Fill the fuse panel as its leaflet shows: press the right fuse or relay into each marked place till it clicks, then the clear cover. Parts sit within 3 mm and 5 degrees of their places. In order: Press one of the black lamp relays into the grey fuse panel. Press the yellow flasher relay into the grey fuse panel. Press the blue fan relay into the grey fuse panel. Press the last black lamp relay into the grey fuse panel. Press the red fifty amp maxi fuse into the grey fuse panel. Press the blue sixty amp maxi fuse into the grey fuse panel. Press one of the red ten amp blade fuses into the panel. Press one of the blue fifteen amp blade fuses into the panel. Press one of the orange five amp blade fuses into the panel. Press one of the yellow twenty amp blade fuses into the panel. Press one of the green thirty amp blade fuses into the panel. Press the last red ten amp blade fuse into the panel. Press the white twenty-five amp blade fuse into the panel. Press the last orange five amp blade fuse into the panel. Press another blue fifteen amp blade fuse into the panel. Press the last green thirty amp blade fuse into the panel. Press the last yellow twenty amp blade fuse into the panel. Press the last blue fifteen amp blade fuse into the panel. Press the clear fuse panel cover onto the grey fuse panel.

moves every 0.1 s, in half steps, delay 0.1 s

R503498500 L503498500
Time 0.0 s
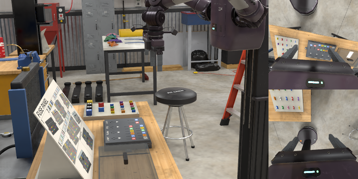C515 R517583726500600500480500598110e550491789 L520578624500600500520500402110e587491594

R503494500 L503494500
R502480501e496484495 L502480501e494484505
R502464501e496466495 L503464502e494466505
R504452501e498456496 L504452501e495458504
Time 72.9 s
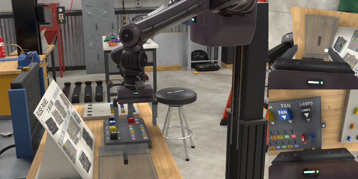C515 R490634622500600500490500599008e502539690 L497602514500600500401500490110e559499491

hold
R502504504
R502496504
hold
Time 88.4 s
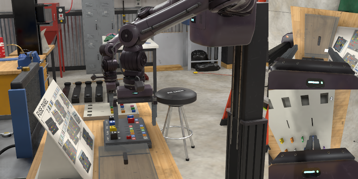C515 R464639685500600500490500599005e516528720 L497602515500600500401500490110e559499491

hold
R503496500
R503482500
R502466494
R509468469e489488494
R517478442
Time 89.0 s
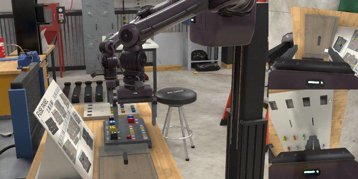C515 R464635684499600500490500599005e517526721 L497602515500600500401500490110e559499491

R520486419
R523492404
R524494400
R524496400
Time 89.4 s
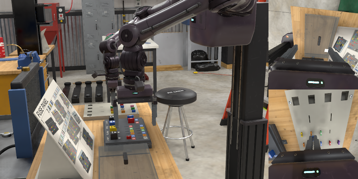C515 R469632665500600500490500599005e513527716 L497602515500600500401500490110e559499491

R527496400e464518439
R527496400e465516435
R524496400e468518430
R524496400
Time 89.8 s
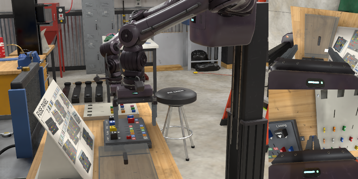C515 R474632643500600500490500599005e506531705 L497602514500600500401500490110e559499491

R523496402
R525496403
R526496401
R526496401
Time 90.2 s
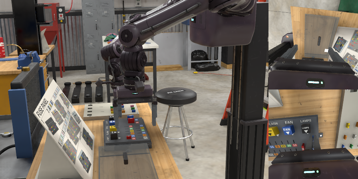C515 R479631620500600500490500599005e501536688 L497603514500600500401500490110e559499491

R526496401e489506406
R526496401
R523494402
R523496404
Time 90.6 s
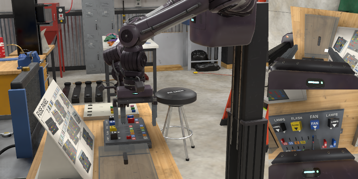C515 R484631597500600500490500599005e499538668 L497603514500600500401500490110e559499491

R523498412
R521500420
R514506443
R510510467
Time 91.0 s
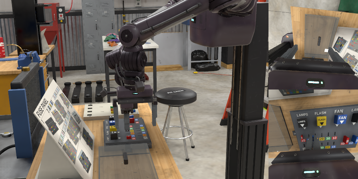C515 R488631578500600500490500599005e502539648 L497603514500600500401500490110e559499491

R506508489
R503502500
hold
hold
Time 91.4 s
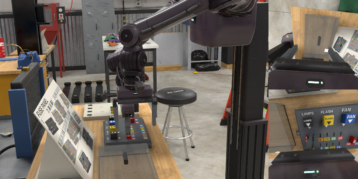C515 R488633575500600500490500599005e504539643 L497602514500600500401500490110e559499491

hold
hold
R502498504
R502498507
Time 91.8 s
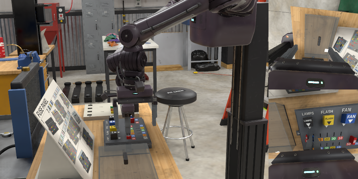C515 R489633574500600500490500599005e504539643 L497603514500600500401500490110e559499491

hold
hold
hold
hold
R502504501
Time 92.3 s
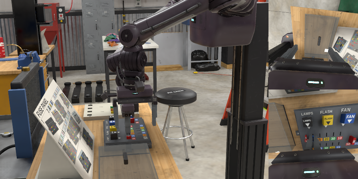C515 R489633575500600500490500599005e504540644 L497602514500600500401500490110e559499491

R500508503
R502512504
R502512504
R502514504
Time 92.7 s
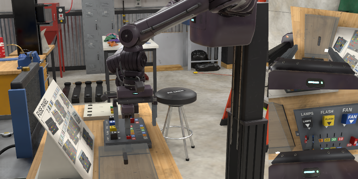C515 R488634575500600500490500599005e505540643 L497603514500600500401500490110e559499491

R502518504
R502516504
R502508504
R502504504
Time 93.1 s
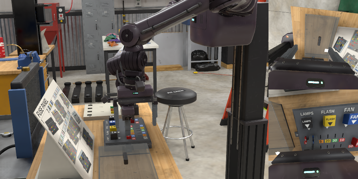C515 R488636575500600500490500599005e505541642 L497602514500600500401500490110e559499491

R502498504
hold
hold
hold
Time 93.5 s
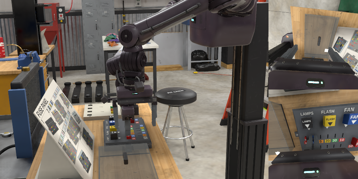C515 R488636575500600500490500599005e505541643 L497603514500600500401500490110e559499491

R502498504500500500510
hold
hold
hold
hold
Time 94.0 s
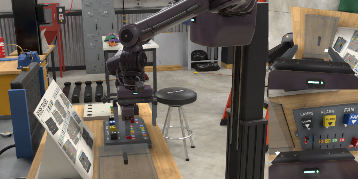C515 R488636575500600500490500599006e505541643 L497603514500600500401500490110e559499491

hold
R502488501
R502474501e492484497
R497470520e484484518
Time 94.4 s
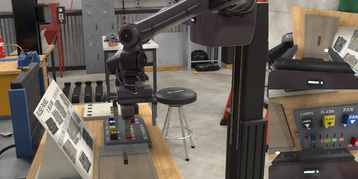C515 R488634575500600500490500599015e505541643 L497602514500600500401500490110e559499491

R491478554e479492550
R483488581e478496574
R477496598e480498585
R476500606e486498590
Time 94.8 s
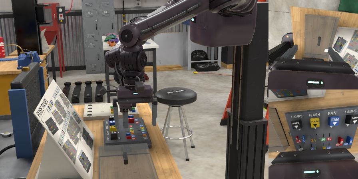C515 R485630587500600500490500599015e500538654 L497603514500600500401500490110e559498491

R478500604e492494589
R478502604e498492587
R478502604e505490585
R478502604e509486583
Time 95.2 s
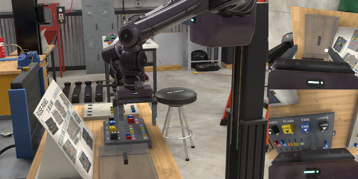C515 R480631611500600500490500599015e498537675 L497602514500600500401500490110e559499491

R476502606e513484578
R475500607e517484573
R476500606e519482570
R478502604
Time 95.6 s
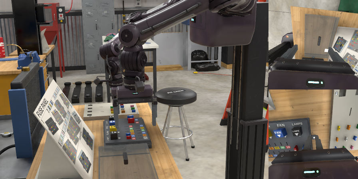C515 R474631634500600500490500599015e502534694 L497602514500600500401500490110e559499491

R478500604
R477502601
R478504594
R483508575
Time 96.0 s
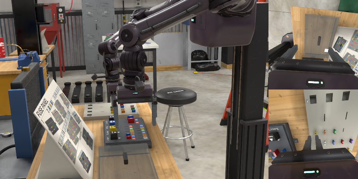C515 R469632657500600500490500599015e508530709 L497602515500600500401500490110e559499491

R489514550
R496512528
hold
R502500501
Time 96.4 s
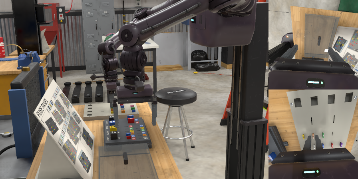C515 R467634666500600500489500599015e511529714 L497602515500600500401500490110e559499491

hold
hold
hold
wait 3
R501508498
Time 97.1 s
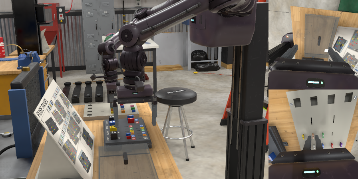C515 R467635666500600500490500599015e511529714 L497602515500600500401500490110e559499491

R501520498e491504485
R503522500
R502516501
hold
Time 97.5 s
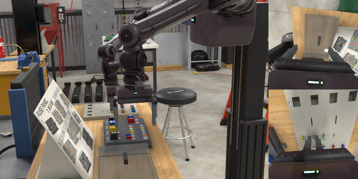C515 R466639666500600500490500599015e510530712 L497602514500600500401500490110e559499491

R503500500
R503498500500500500486
hold
hold
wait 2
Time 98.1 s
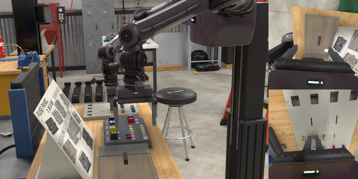C515 R467639666500600500490500599015e510530712 L497602515500600500401500490110e559499491

hold
R503496500
R503482500
R502468497
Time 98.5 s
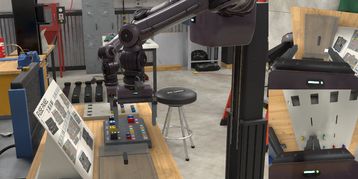C515 R467639666500600500490500599005e510530712 L497602515500600500401500490110e559499491

R508468473
R518476448
R522486423
R525492408
